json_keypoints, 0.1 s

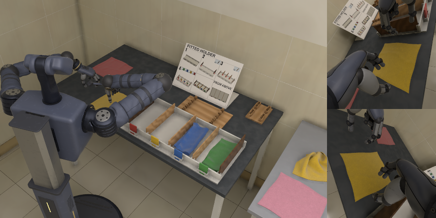R 479 -56 154, 3 1 -100, 95 31 3, 47, tips 15 16 124, 24 78 125, 6 78 125, -10 40 66, -21 39 59. L 549 104 153, 1 -3 -100, -41 91 -3, 47, tips 15 -16 125, 24 -78 126, 6 -78 126, -10 -40 66, -21 -40 60. Base. Camera -836 -724 1336, 73 19 -66, 28 -96 2
{"right": {"points": [475.2, -57.2, 273.6, 446.9, -66.2, 152.5, 510.8, -45.4, 154.7], "thumb": [14.7, 15.9, 124.4], "index": [23.9, 78.0, 125.5], "middle": [6.4, 78.2, 125.1], "ring": [-9.9, 39.7, 66.4], "little": [-21.0, 39.4, 59.3]}, "left": {"points": [548.0, 107.1, 273.0, 535.5, 134.3, 152.1, 562.8, 73.2, 154.1], "thumb": [14.7, -15.9, 124.6], "index": [23.9, -77.8, 125.7], "middle": [6.1, -77.8, 125.6], "ring": [-9.7, -40.1, 65.8], "little": [-21.0, -39.5, 59.7]}, "base": [0.0, 0.0, 0.000]}

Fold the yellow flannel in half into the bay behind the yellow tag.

{"right": {"points": [475.4, -57.2, 270.9, 447.1, -66.5, 149.8, 511.2, -45.4, 152.0], "thumb": [14.8, 15.7, 124.4], "index": [23.9, 78.1, 125.4], "middle": [6.4, 78.3, 125.0], "ring": [-9.9, 39.8, 65.7], "little": [-21.2, 39.4, 59.1]}, "left": {"points": [548.3, 106.9, 270.3, 535.7, 134.3, 149.4, 563.1, 73.0, 151.4], "thumb": [14.8, -15.6, 124.6], "index": [23.8, -77.9, 125.7], "middle": [6.0, -77.8, 125.6], "little": [-20.8, -39.5, 59.8]}}
